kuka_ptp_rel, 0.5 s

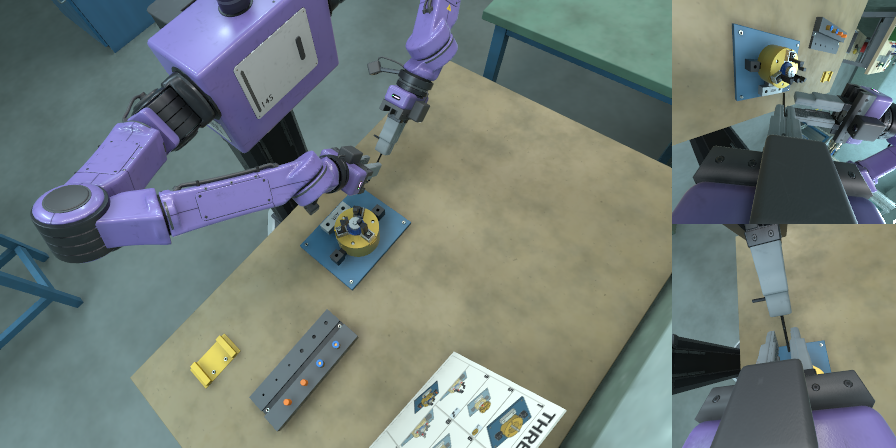R joints 129 51 50 130 -35 -35 -36, 384 -27 197, 0 71 -71, 100 0 0, 20. L joints 140 43 40 129 -17 -30 39, 385 22 208, 1 -71 -70, -1 -70 71, 3. Torso joints 789. Base. Camera 715 -342 898, -38 22 -90, 74 66 -15

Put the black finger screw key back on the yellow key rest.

R: PTP_REL {A1 -1.27, A2 -2.28, A3 0.09, A4 -0.69, A5 -0.95, A6 2.29, A7 -0.10}
L: PTP_REL {A1 -0.04, A2 0.07, A3 -0.02, A4 -0.03, A5 0.02, A6 -0.06, A7 -0.06}
L: GRIP(0.3)
